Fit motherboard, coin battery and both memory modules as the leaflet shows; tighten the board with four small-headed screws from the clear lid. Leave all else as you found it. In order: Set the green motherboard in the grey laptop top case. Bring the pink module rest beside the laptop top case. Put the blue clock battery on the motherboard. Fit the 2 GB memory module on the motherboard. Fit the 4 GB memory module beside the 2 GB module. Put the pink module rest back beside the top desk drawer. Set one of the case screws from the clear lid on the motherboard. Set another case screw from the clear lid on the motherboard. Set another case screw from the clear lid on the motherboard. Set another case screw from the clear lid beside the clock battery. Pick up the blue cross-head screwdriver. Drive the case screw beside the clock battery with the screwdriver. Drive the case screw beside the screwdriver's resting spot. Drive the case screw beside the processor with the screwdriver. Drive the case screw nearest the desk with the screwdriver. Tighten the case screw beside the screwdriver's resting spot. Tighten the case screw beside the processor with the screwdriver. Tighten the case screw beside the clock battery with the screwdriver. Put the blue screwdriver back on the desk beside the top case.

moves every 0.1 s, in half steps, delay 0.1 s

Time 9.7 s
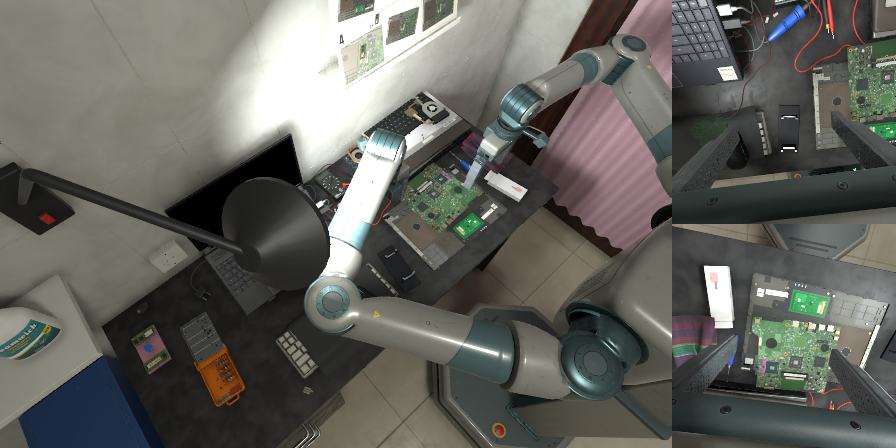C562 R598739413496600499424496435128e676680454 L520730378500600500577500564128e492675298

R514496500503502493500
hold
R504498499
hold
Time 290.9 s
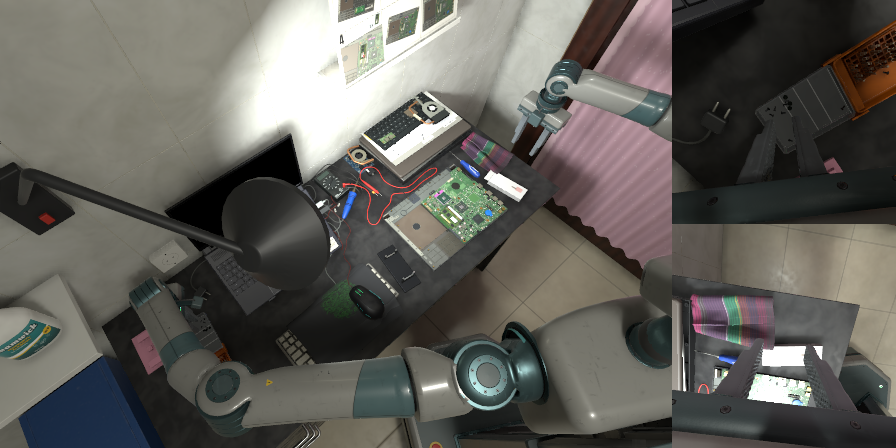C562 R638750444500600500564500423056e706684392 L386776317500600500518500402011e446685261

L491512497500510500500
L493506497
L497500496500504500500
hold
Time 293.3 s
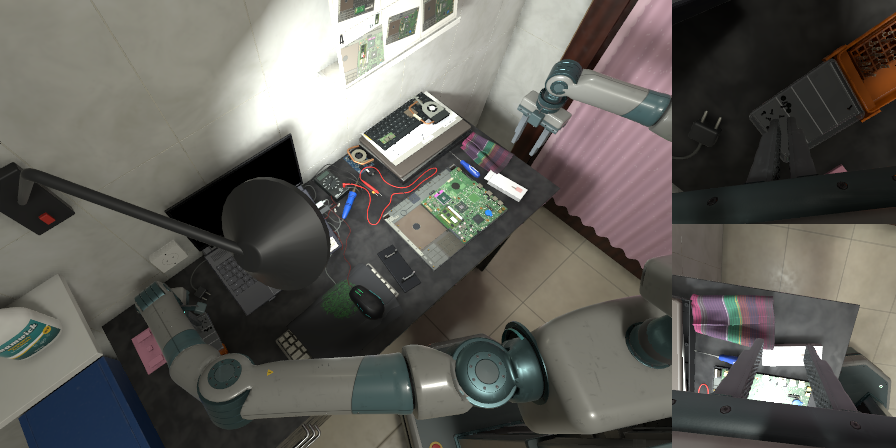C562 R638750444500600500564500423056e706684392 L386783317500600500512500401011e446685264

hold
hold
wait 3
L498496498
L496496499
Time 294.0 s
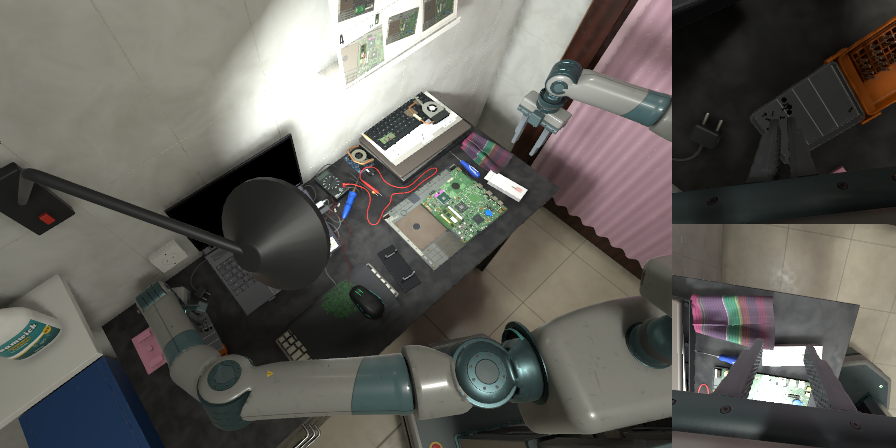C562 R638750444500600500564500423056e706684392 L386783317500600500512500401011e446685264

L496496499
L500498498
hold
hold
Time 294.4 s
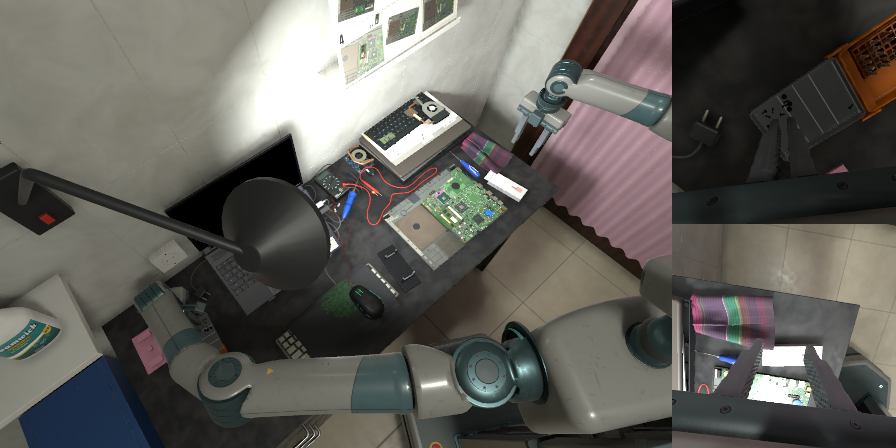C562 R638750444500600500564500423056e706684392 L385783317500600500512500401011e446685265

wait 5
L504496497
L506496497
L510496498
L510496500
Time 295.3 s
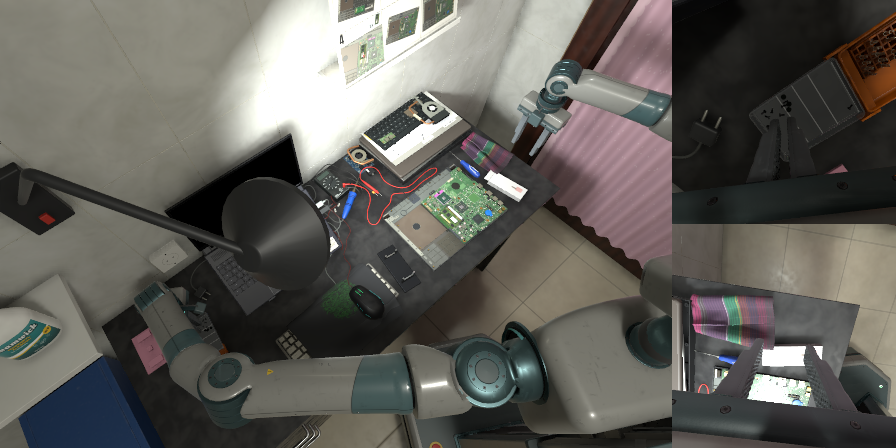C562 R638750444500600500564500423056e706684392 L385783317500600500512500401011e446685264

L510498500
L508498499
hold
hold
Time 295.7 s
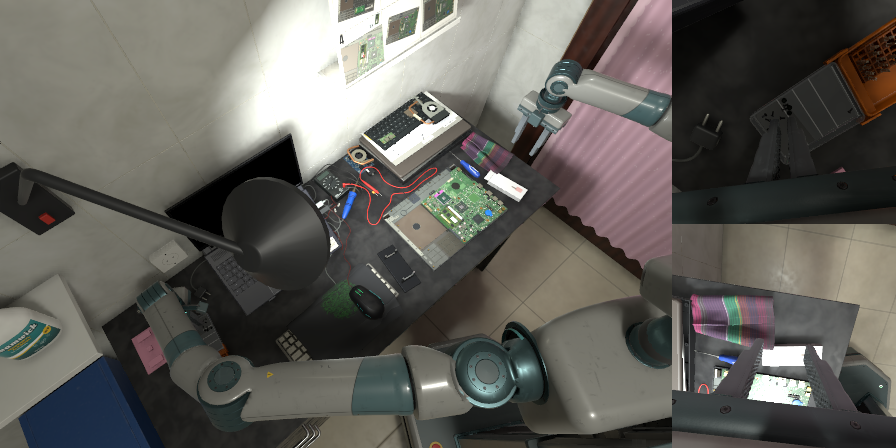C562 R638750444500600500564500423056e706684392 L387783317500600500512500401011e446685263

hold
hold
L504496499500508500500
L506496501500514500500
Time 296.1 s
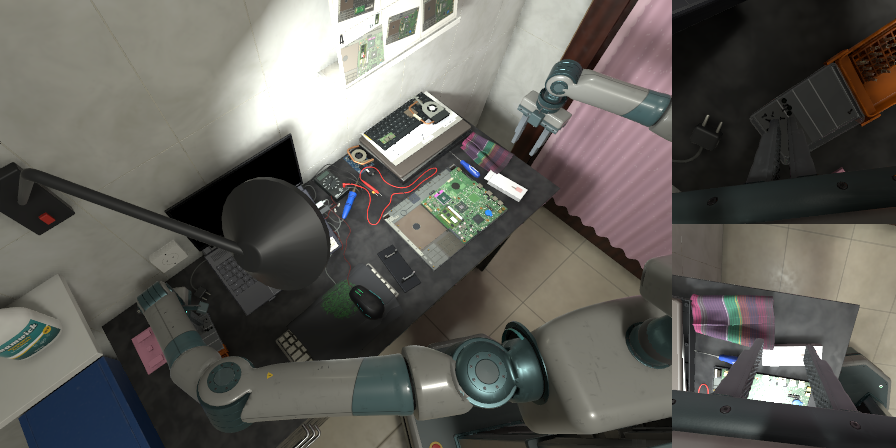C562 R638750444500600500564500423056e706684392 L387783317500600500512500401011e446685263

L506496501500520500500
L504496501500520500500
L502498500502514500500
L502498500
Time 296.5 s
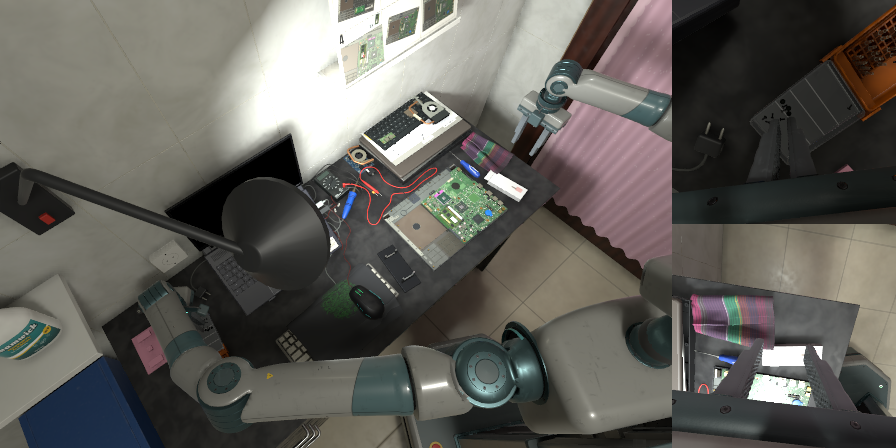C562 R638750444500600500564500423056e706684392 L387783317500600500502500400011e446685263

L502496500500502500500
hold
hold
L504498497
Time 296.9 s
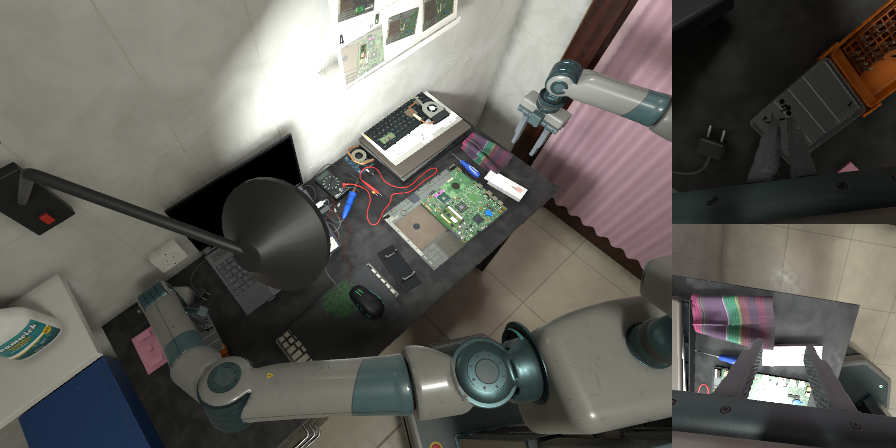C562 R638750444500600500564500423056e706684392 L387783317500600500499500400011e446685263

hold
L504496497500500500497
hold
hold
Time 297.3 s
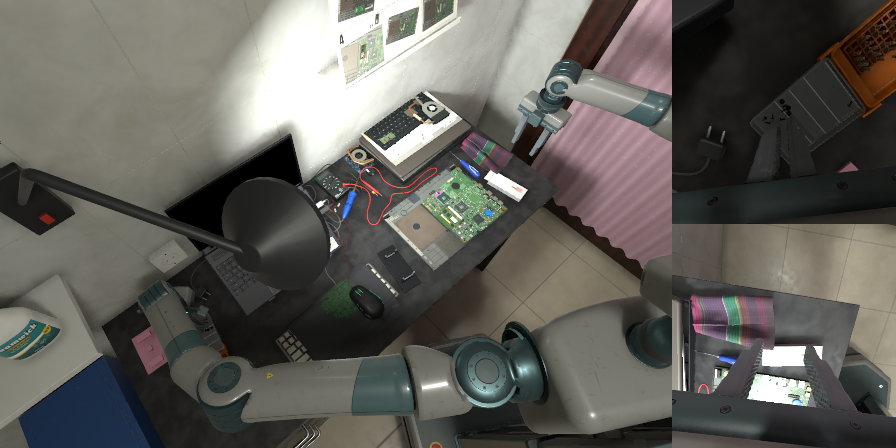C562 R638750444500600500564500423056e706684392 L388783317500600500499500400007e446686263

hold
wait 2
L502494500
L502492500
L502486498500492502500
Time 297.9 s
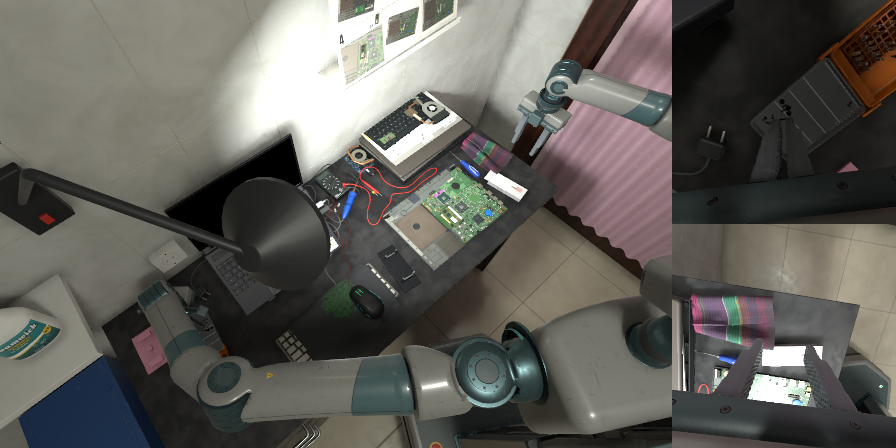C562 R638750444500600500564500423056e706684392 L388783317500600500499500400007e446685263

L503482495500482502500
L505482491500456502500
L508484486502428500500
L509488482500400500500
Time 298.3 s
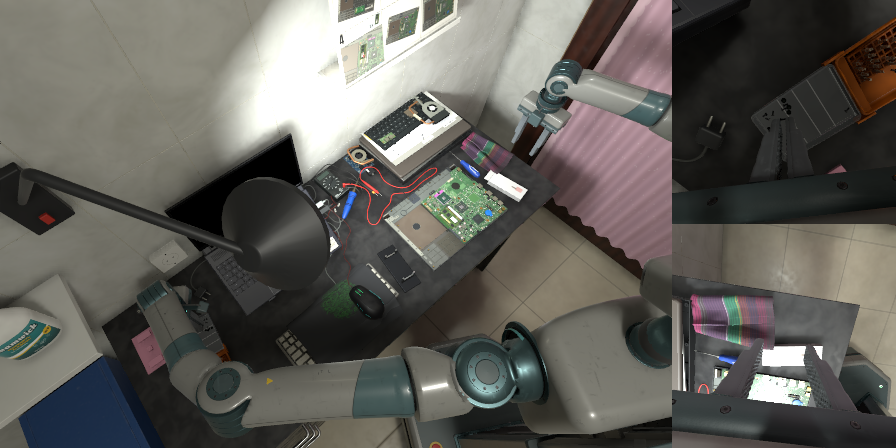C562 R638750444500600500564500423056e706684392 L388781317500600500516500401007e446685261

L510492478500382500500
L512494478500374500500
L512496476500372500500
L512498476500370500500
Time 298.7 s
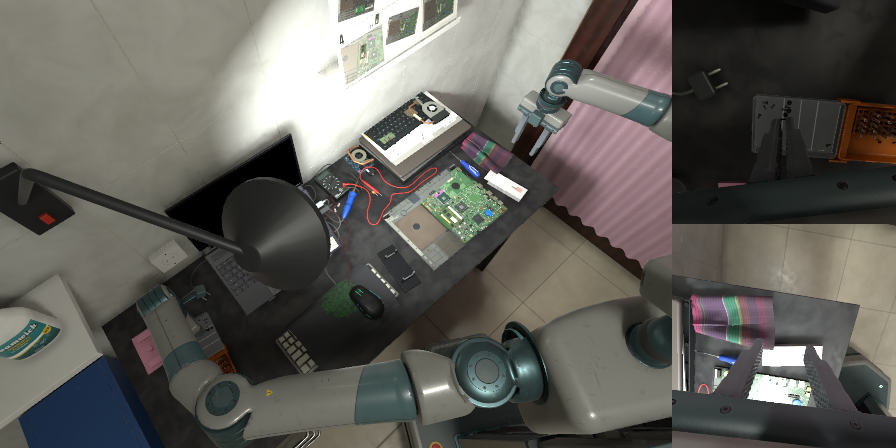C562 R638750444500600500564500423056e706684392 L389780313500600500577500436007e447686256

L510498478500370500500
L510498478500370500500
L509498480500370500500
L509500482500370500500
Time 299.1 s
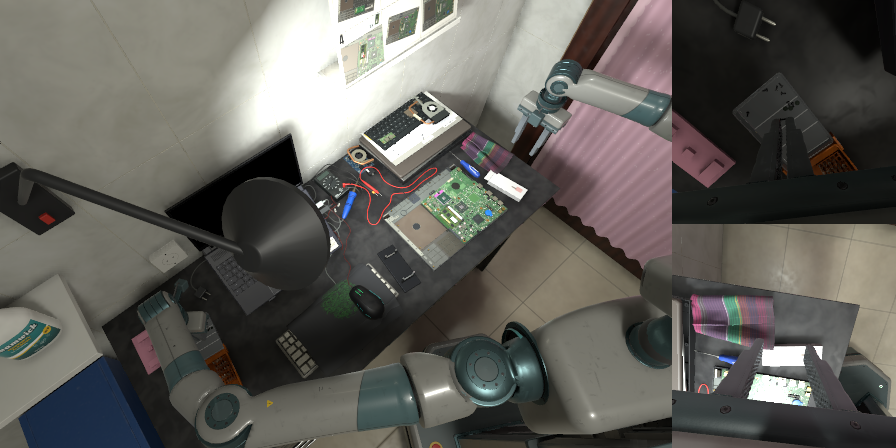C562 R638750444500600500564500423056e706684392 L391780309500600500599500512007e447686251

L508502486500370500500e501504496
L506504487500368500500e504506497
L506504489500370500500e502506498
L505504491500378500500
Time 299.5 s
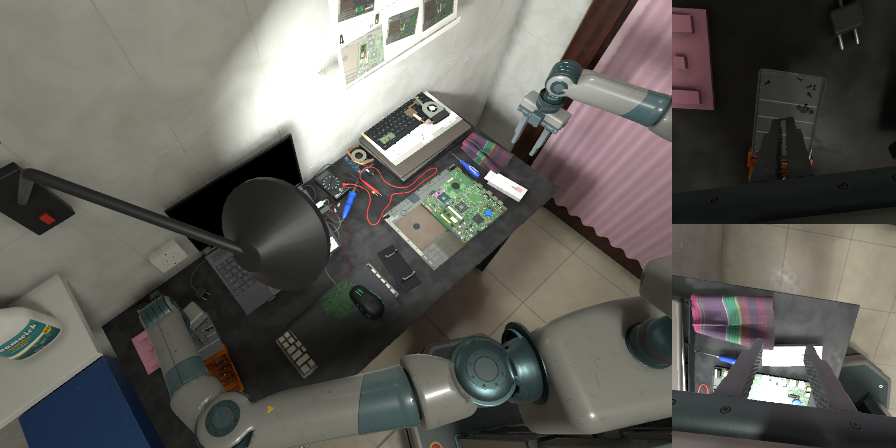C562 R638750444500600500564500423056e706684392 L392781307500600500559500581007e448686249

L505506493500392500500
L503506495500416500500
L504504499500440500500
L502504500500466500500
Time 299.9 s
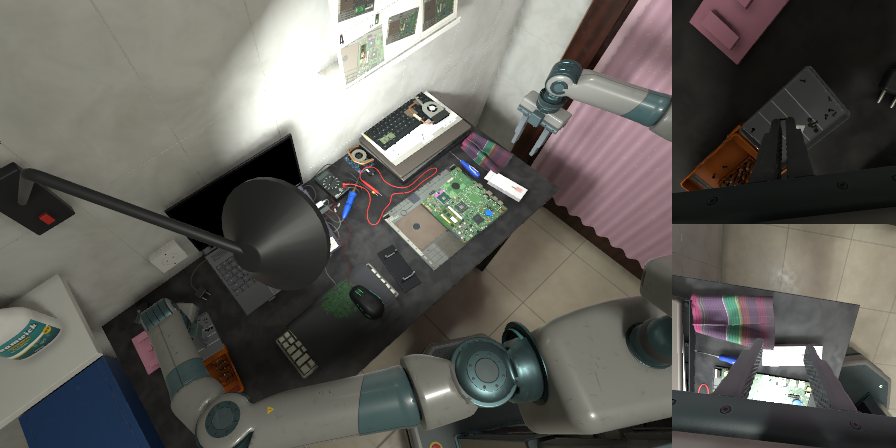C562 R638750444500600500564500423056e706684392 L392782306500600500500500600007e448686248

hold
L502500498
hold
hold
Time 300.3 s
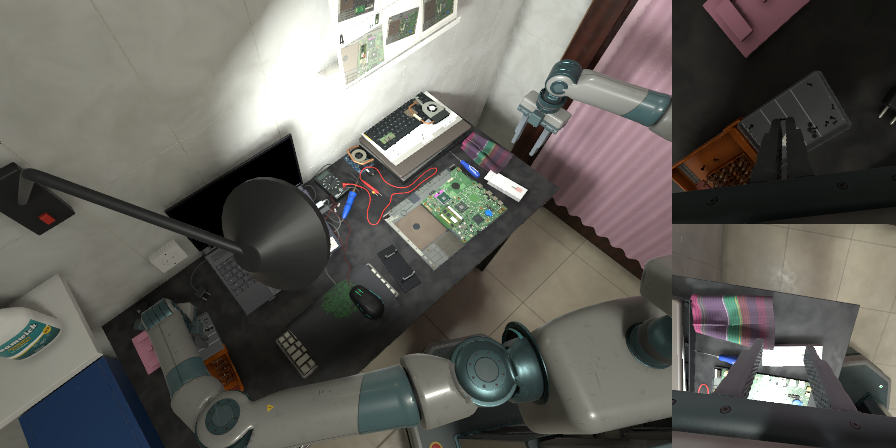C562 R638750444500600500564500423056e706684392 L392783306500600499489501599007e448686249

L502498498500500500504
hold
hold
hold
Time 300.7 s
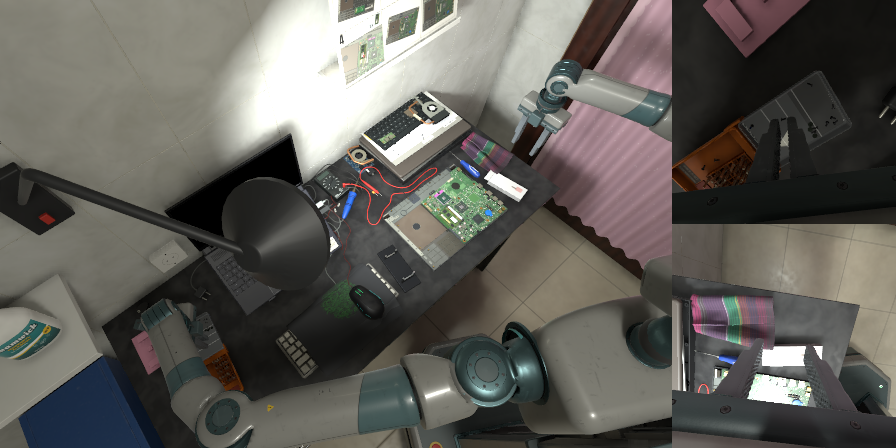C562 R638750444500600500564500423056e706684392 L392783306500600499489501599011e448686249

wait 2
L502492498
L502484498500502502500
L502476500500514500500
L502472500500530500506
L500476500502552500500
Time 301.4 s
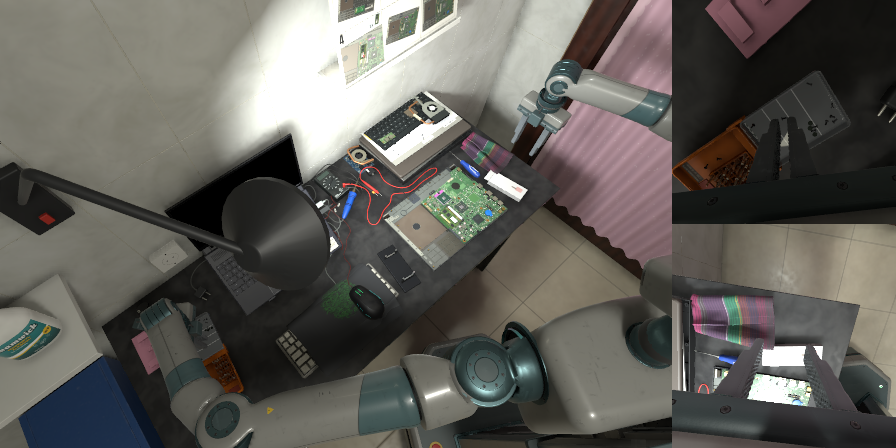C562 R638750444500600500564500423056e706684392 L392781306500600499492501600011e448686248

L498482500500568500506
L498488498500580500500
L496488501500586500504
L496490501500588500500
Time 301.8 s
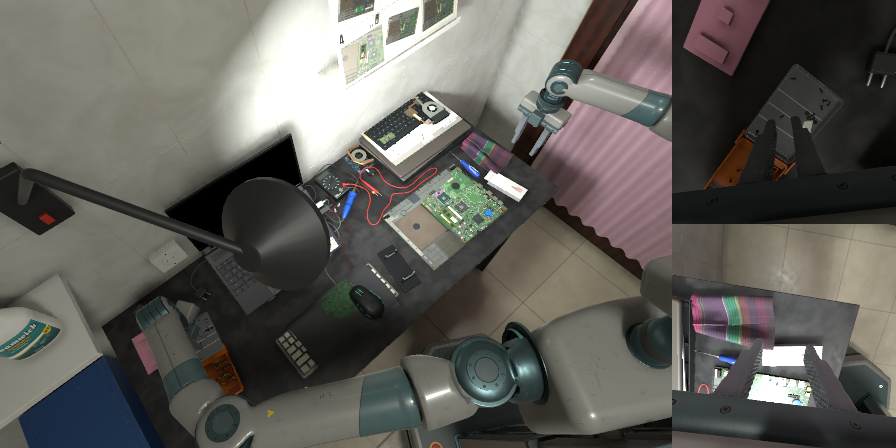C562 R638750444500600500564500423056e706684392 L391778306500600500530500595021e448686247

L498490500500588500504
L498490500500588500500e501506508
L498488498500588500505
L496488499500586500500
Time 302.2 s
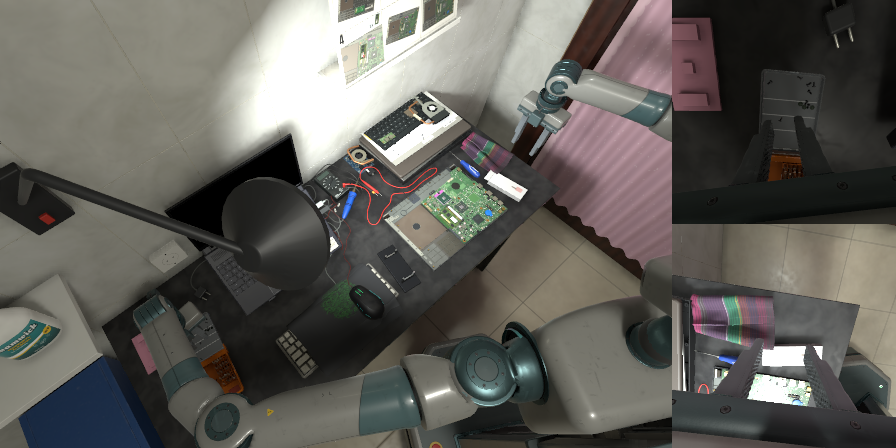C562 R638750444500600500564500423056e706684392 L391777306500600500575500566029e448686248

L496490499500580500500
L498492500500564500500
L500494500500546500500
L502494500500526500500
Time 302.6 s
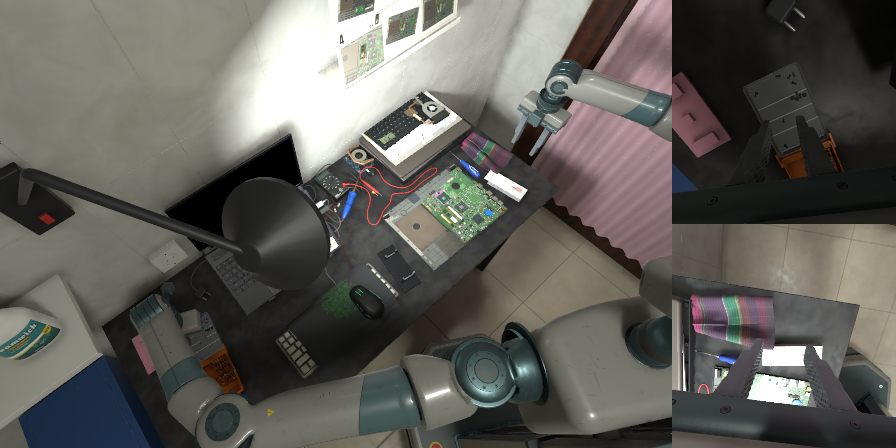C562 R638750444500600500564500423056e706684392 L390776306500600500598500522034e448686248

L502496498
hold
hold
hold
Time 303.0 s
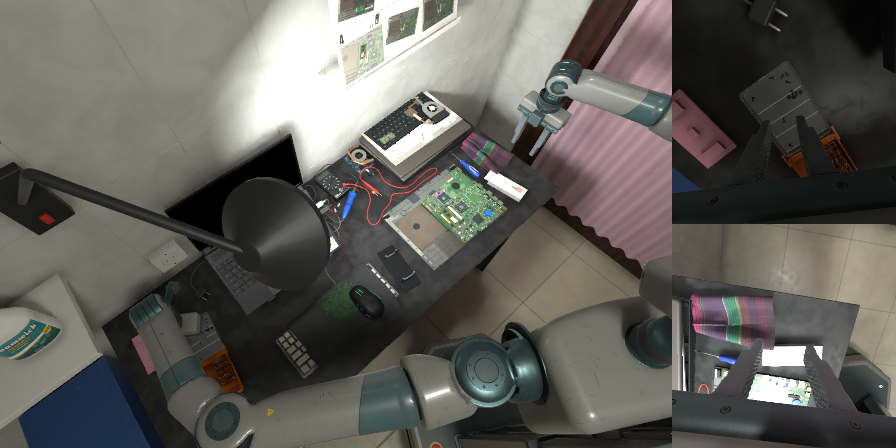C562 R638750444500600500564500423056e706684392 L389775306500600500599500510034e448686248

L502496500509498503500
L502496500517498503492
L502498500529498505500
L502498500542496507494e526522416
L504498499552496507500
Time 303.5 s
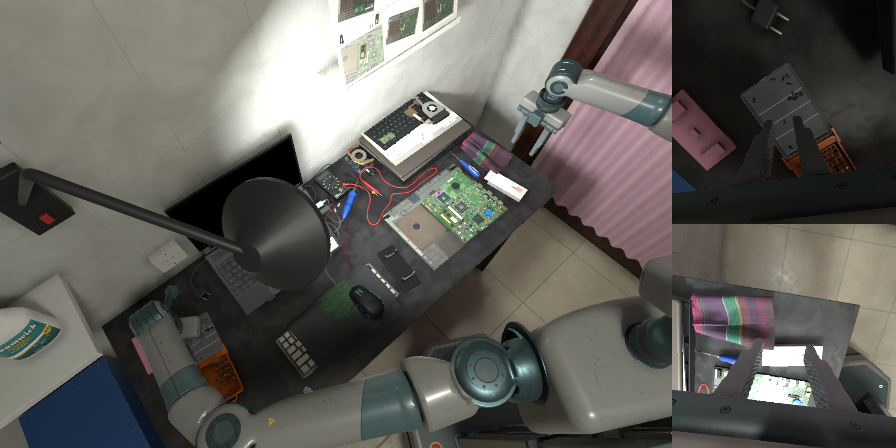C562 R638750444500600500564500423056e706684392 L389775307498600508599501511026e449686243

L504496501556496509494
L504496501558496508500
L502494502558496508495
L502494500556496507500
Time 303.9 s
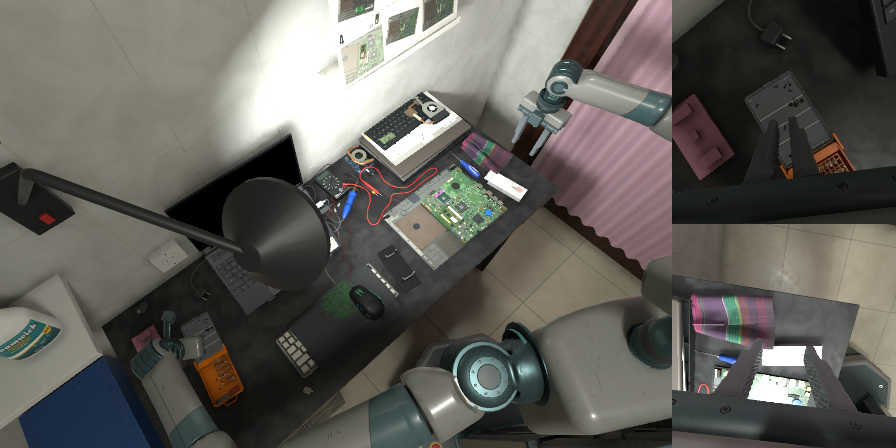C562 R638750444500600500564500423056e706684392 L389775307493592539599502514014e456693225

L502498500552496505500
L502508498539498503500
L502518500527498503500
L502520500
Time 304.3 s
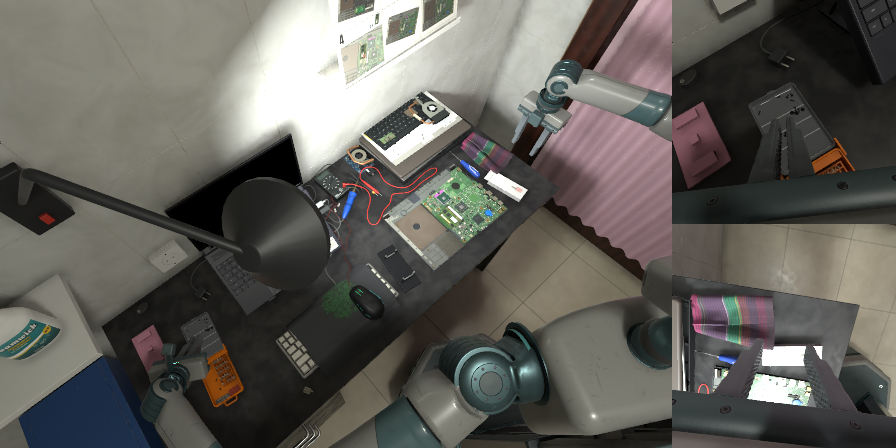C562 R638750444500600500564500423056e706684392 L389776307489575565599500517009e464705214

L502518500
hold
hold
hold
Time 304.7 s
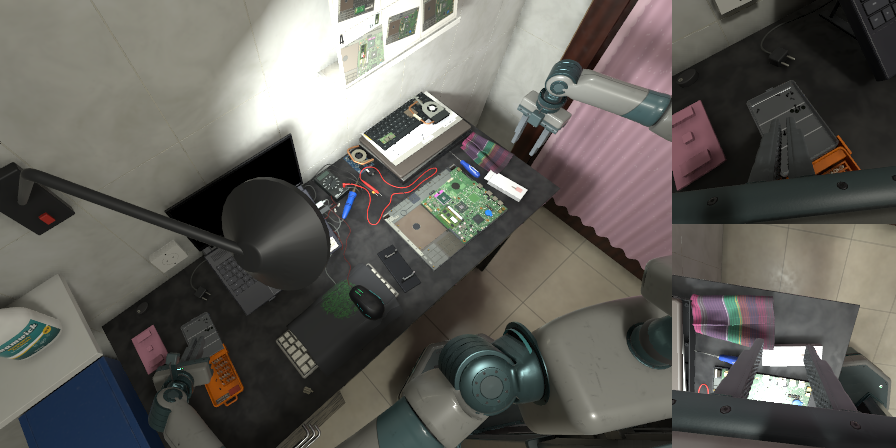C562 R638750444500600500564500423056e706684392 L389779307488571569599500517009e466710213

hold
L502502500502500500500
L502506500
L502508500
L500506500
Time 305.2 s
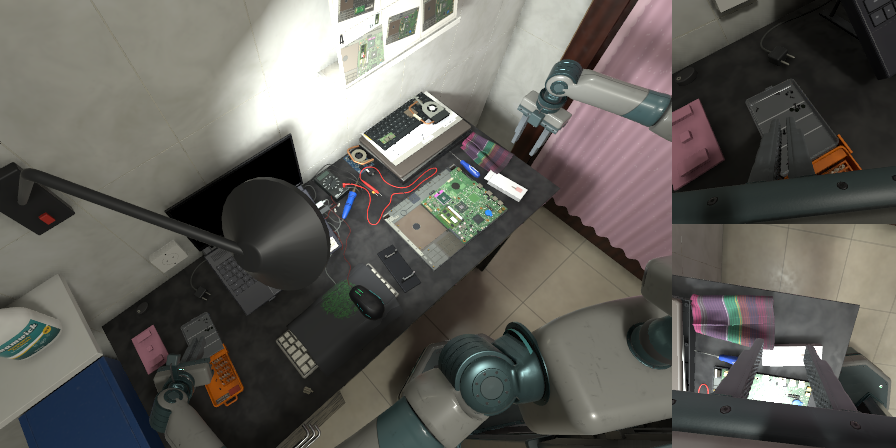C562 R638750444500600500564500423056e706684392 L389780307488571570599500517009e466711214

hold
L502500498
hold
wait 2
L502500498500500500497
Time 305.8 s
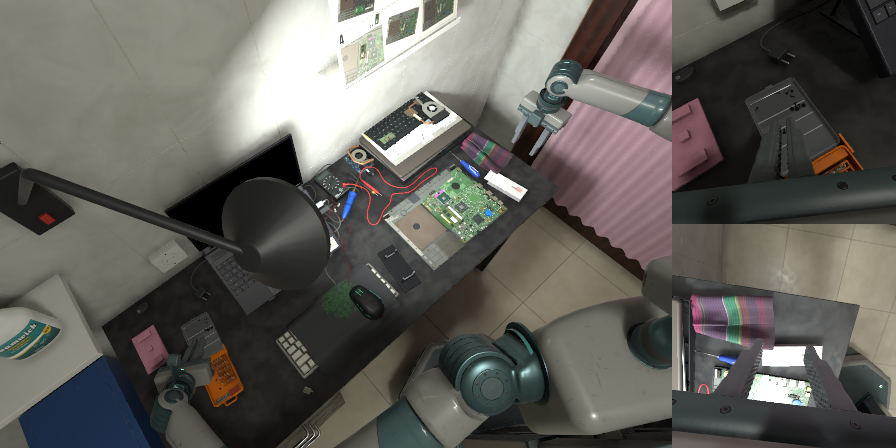C562 R638750444500600500564500423056e706684392 L389781307488570570599500517009e466712214

hold
hold
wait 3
L502494500
L504486499
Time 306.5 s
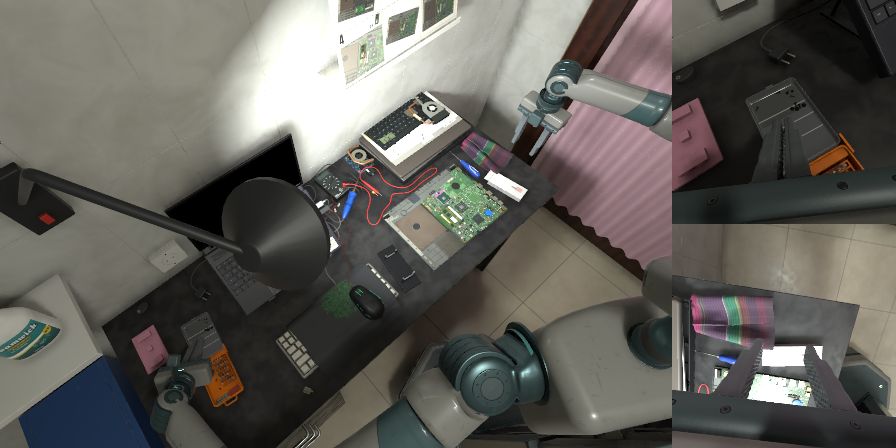C562 R638750444500600500564500423056e706684392 L389781307488570570599500517004e466712214

L510470498
L522454496
L548442494
L572434492
